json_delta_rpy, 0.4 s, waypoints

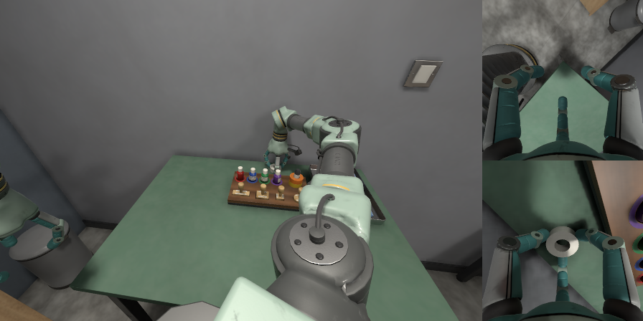R 274 -763 17, 1 0 -100, 62 79 1, 48, tips 0 -32 146, 27 16 146, -28 16 146. L 533 -42 183, 16 13 -98, 98 6 17, 67, tips 0 41 146, 36 -21 147, -36 -21 146. Base. Head -60 34. Camera 69 -81 534, 41 -71 -57, -87 -50 0

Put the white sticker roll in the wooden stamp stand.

{"right": {"position": {"x": -0.4, "y": 0.4, "z": 10.8}, "grip": 0.23, "thumb": {"thumb_x": 0.0, "thumb_y": 6.9, "thumb_z": -2.2}, "index": {"index_x": -9.1, "index_y": -5.4, "index_z": -3.2}, "middle": {"middle_x": 9.7, "middle_y": -5.4, "middle_z": -3.1}}, "left": {"position": {"x": -0.2, "y": 0.1, "z": 0.1}, "thumb": {"thumb_x": 0.0, "thumb_y": 0.7, "thumb_z": 0.0}, "index": {"index_x": 0.1, "index_y": -0.1, "index_z": -0.1}, "middle": {"middle_x": -0.1, "middle_y": -0.2, "middle_z": 0.1}}}
